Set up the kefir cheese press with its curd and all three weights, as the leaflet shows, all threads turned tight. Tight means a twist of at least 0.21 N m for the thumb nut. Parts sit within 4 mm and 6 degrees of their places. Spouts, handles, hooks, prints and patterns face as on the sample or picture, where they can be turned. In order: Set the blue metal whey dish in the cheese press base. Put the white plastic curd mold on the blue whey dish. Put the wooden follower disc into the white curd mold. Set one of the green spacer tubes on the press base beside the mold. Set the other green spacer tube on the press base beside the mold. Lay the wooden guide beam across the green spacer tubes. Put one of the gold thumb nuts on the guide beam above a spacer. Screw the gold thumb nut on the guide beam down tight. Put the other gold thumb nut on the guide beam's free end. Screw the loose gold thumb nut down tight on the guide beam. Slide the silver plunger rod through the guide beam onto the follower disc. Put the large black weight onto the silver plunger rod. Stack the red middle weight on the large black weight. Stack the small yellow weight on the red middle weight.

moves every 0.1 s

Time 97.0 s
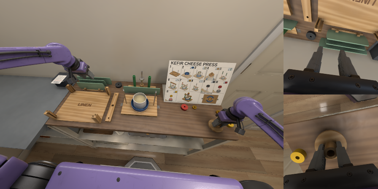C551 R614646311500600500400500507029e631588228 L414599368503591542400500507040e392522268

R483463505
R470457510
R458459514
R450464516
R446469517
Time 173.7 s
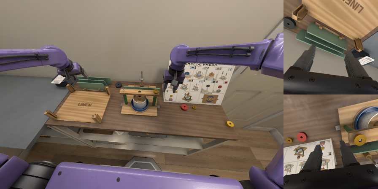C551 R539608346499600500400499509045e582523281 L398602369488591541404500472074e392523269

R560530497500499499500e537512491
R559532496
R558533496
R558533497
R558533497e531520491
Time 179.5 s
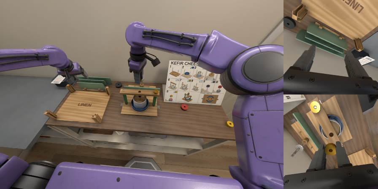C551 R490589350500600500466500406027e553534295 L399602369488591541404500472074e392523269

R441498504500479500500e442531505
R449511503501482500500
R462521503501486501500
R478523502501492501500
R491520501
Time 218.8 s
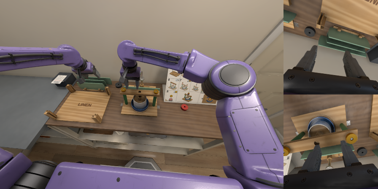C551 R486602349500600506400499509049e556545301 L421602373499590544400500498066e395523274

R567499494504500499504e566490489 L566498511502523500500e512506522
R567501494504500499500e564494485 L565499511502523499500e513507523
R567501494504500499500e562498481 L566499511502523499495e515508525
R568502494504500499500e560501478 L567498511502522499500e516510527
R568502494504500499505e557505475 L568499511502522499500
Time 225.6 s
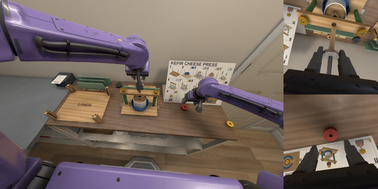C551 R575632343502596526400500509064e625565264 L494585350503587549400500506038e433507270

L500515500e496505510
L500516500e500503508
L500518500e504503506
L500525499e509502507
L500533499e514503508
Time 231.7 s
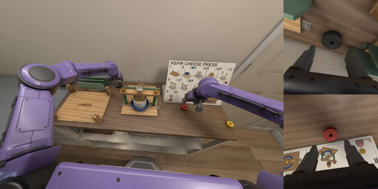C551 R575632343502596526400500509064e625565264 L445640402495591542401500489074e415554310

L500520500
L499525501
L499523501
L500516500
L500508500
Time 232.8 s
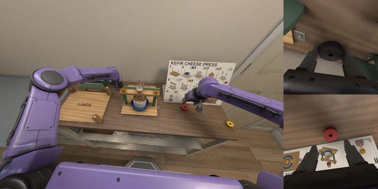C551 R575632343502596526400500509064e625565264 L445650402495591542401500489057e416560312

hold
L500496500
L500488500
L502474498
L505458494500501500500
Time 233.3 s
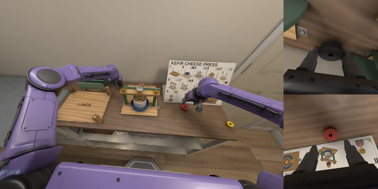C551 R575632343502597526400500509064e625565264 L446646401495591542401500489058e416558311

L511447487e490470487
L516443481500502500500e490467485
L522444476500502500500e492466483
L525448472500503500500
L529451468500503500500
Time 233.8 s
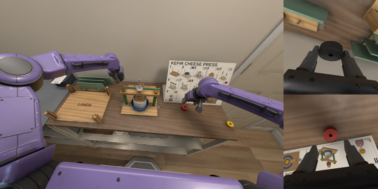C551 R575632343502597526400500509064e625565264 L454621392497591542400500492058e412543304

L531454466500503500500
L533456464500503500500e502472482
L533457463500504500500
L533459463500504500500
L534459463500504500500
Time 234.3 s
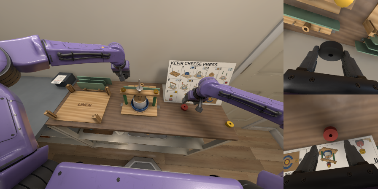C551 R575632343502597526400500509064e625565264 L469602376499590543400500498058e413530295

L535460462499503500500
L535460461499504500500e509479483
L535461461500504500500e509481483
L535461461500504500500e511481483
L533464463500503500500e513482483
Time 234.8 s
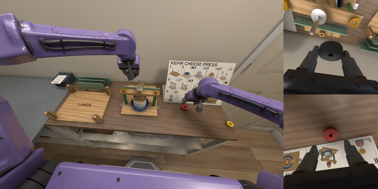C551 R575632343502597526400500509064e625565264 L484584359502591542400500503058e417520287

L531469466500503500500
L525478473500503500500
L518487480
L511496488
L504501495
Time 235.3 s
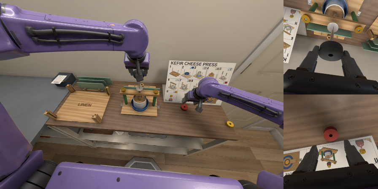C551 R575632343502596526400500509064e625565264 L493577350503591542400500506058e422515282

L501502498
L500501500
hold
hold
hold
L500505500
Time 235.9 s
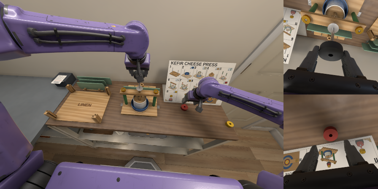C551 R575632343502596526400500509064e625565264 L494578350503591542400500506058e422515282

L500511501
L500514501
L500514500e500504506
L500513499
L500515499
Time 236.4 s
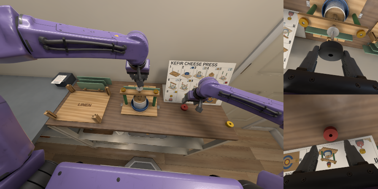C551 R575632343502596526400500509064e625565264 L494584350503591542400500506058e422516284

L500521499
L500529499
L500533499
L500532499e504507510
L500525499
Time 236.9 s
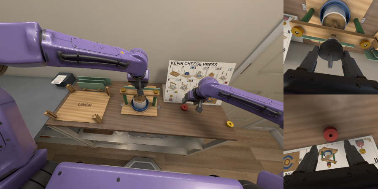C551 R575632343502596526400500509064e625565264 L494598350503591542400500506058e424518287

L500516499
L500507499
L500502499
hold
hold
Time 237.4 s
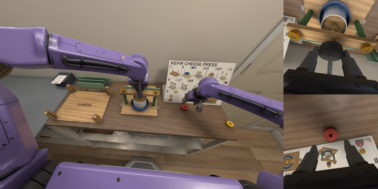C551 R575632343502596526400500509064e625565264 L494601350503590543400500506058e425519289

L500501500499500500516
hold
hold
hold
R500501500 L500498499
R500507500 L500491499
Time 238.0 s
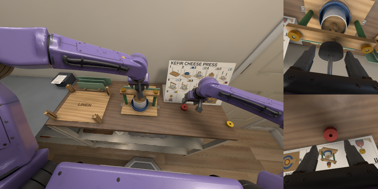C551 R575632343502596526400500509064e625565264 L494601350503591542400500506074e425519289

R500514500 L500481500
R500519500 L500465500
R500519500 L496453499500500500503e489493487
R500513499 L481454496498500500500e477495485
L463466492495500500500e464500484
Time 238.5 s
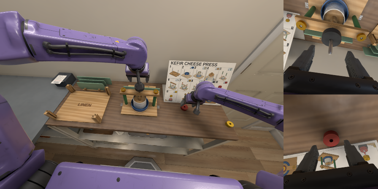C551 R574640343502597526400500509064e625567265 L492586350503591541400500506077e420517284

L447482488493500500500e455505483
R499500500 L438493486492500501504e450511482
L435500485491500501500e449515481
L435503485491499501503e450520481
L436505485491499501500e449529484
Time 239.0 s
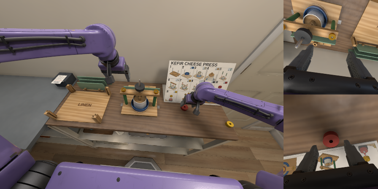C551 R575640343502596526400500509064e625567265 L466582344503595531400501506084e399522275

L436506485491500501500e449539486
L435507485491500502500e450547488
L434507485491500502505e455551487
L434506485491499502500e461551485
L434506485491499502500e468549483
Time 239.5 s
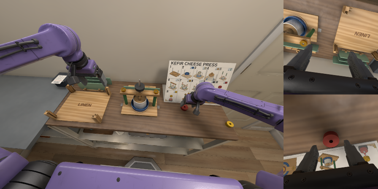C551 R575640343502596526400500509064e625567265 L437584337502598518400501506089e377542269

L435506485491500502500e474545482
L435506485491500502505e480541482
L436506486491500501500e484538482
L439506487491500501500e489533486
L451504489493499501500
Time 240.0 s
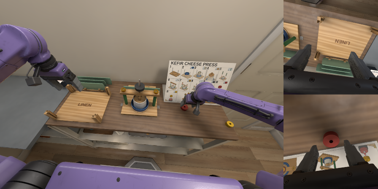C551 R575640343502596526400500509064e625567265 L409586330502600505400501506094e367561260

L466504492495499502500
L482502496497500502500
L493501498
L498500500499500501500
L500500500
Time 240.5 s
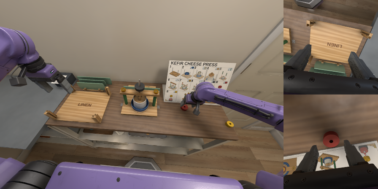C551 R575640343502596526400500509064e625567265 L399587328500600500400500506094e366565258

hold
hold
R500505502500499500500
R500511503
R500520504499498500500
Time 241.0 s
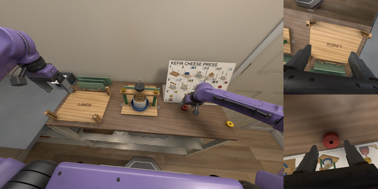C551 R575642344502597526400500508064e625567266 L399587328500600500400500506094e366565258

R499525504
R500522503
R500516501
R500508500
hold
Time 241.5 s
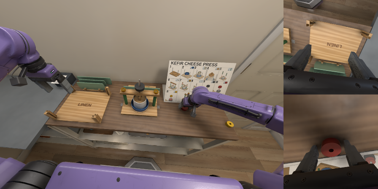C551 R575650345502597525400500507064e623569269 L399587328500600500400500506094e366565258

hold
hold
R500500500500500500474
hold
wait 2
R500495500
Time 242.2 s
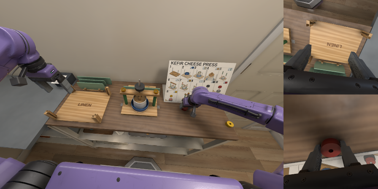C551 R575650345502597525400500507047e623569269 L399587328500600500400500506094e366565258

R500487500
R495473500e501496497
R486459500
R474449501
R463447503
